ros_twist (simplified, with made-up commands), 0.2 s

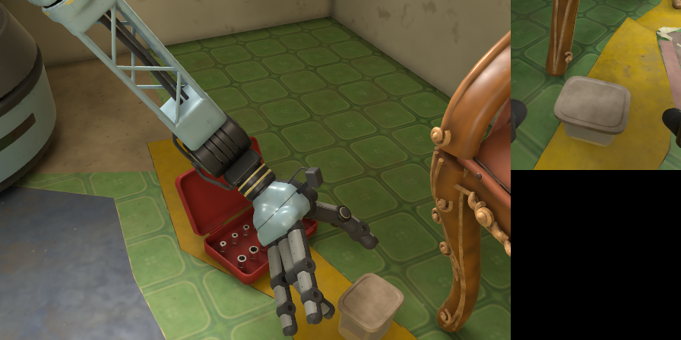R 999 -84 115, 84 -20 -51, -22 -98 2, 135, tips 0 -81 176, 30 123 158, 0 78 178, -30 125 157. Camera 1035 -604 716, -26 73 -63, 94 34 1

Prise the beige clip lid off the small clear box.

twist: {linear: {x: 0.068, y: -0.001, z: -0.098}, angular: {x: -0.13, y: -0.29, z: 0.04}}
gripper: {position: 0.121}
thumb: {thumb_x: 0.000, thumb_y: 0.035, thumb_z: 0.001}
index: {index_x: 0.000, index_y: 0.000, index_z: 0.000}
middle: {middle_x: 0.000, middle_y: -0.008, middle_z: 0.000}
ring: {ring_x: 0.000, ring_y: 0.000, ring_z: 0.000}
